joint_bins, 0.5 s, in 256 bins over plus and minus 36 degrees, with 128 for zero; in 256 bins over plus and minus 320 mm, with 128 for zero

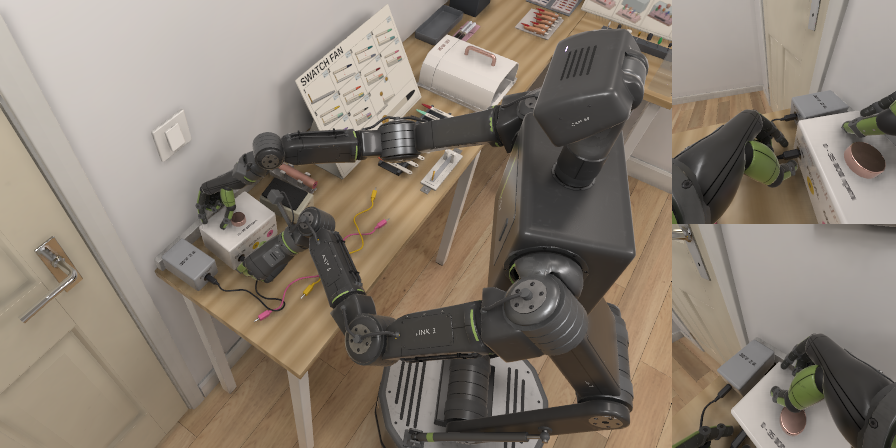R joints 59 6 -42 46 43 -48 39, 710 -25 99, 5 52 -85, 100 -9 0, 18, tips 15 23 124, 15 69 125, 7 43 75, -10 40 66, -22 39 59. L joints 48 4 -65 70 -7 -86 136, 619 28 37, 55 -25 -79, -41 -91 0, 14, tips 16 -26 124, 15 -65 125, 6 -45 65, -10 -42 58, -22 -41 53. Torso joints 419. Base. Camera 261 661 1119, 13 -59 -80, -97 -23 1

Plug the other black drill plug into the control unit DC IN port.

128 129 128 131 127 126 130 46 128 128 128 128 128 128 128 128 128 128 128 128 128 128 128 128 132 130 139 129 121 125 43 128 127 128 128 128 128 128 129 130 128 129 130 128 128 129 128 128 128 128
